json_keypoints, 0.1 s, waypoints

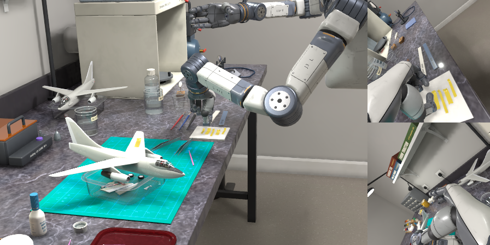R 435 -45 327, 1 100 2, 100 -1 0, 96, tips 15 -12 123, 21 106 124, 4 106 125, -13 107 122, -28 104 102. L 422 97 21, 0 -1 -100, -8 100 -1, 6, tips 17 -32 107, 18 -62 108, 6 -43 74, -10 -40 66, -22 -39 59. Camera 130 1482 505, 24 -92 -32, -97 -24 -4
{"right": {"points": [433.9, -165.1, 324.2, 376.8, -44.6, 327.0, 492.8, -45.6, 327.1], "thumb": [14.9, -12.0, 123.1], "index": [21.1, 105.6, 124.2], "middle": [3.9, 106.3, 125.3], "ring": [-12.6, 106.7, 121.6], "little": [-28.1, 104.3, 102.2]}, "left": {"points": [423.0, 98.0, 141.4, 421.4, 110.2, 21.3, 423.4, 84.3, 21.4], "thumb": [17.2, -31.7, 106.7], "index": [17.8, -62.0, 107.9], "middle": [6.5, -43.4, 74.4], "ring": [-9.7, -39.9, 65.7], "little": [-21.6, -39.4, 59.1]}}

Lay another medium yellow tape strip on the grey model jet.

{"right": {"points": [433.9, -165.0, 324.1, 376.8, -44.6, 327.0, 492.8, -45.5, 327.1]}, "left": {"points": [421.8, 97.9, 135.4, 421.4, 110.0, 15.3, 423.5, 84.4, 15.4], "thumb": [17.3, -31.0, 106.3], "index": [17.5, -61.8, 107.7], "middle": [6.5, -43.5, 74.6], "ring": [-9.8, -40.0, 64.5], "little": [-21.3, -39.3, 58.9]}}
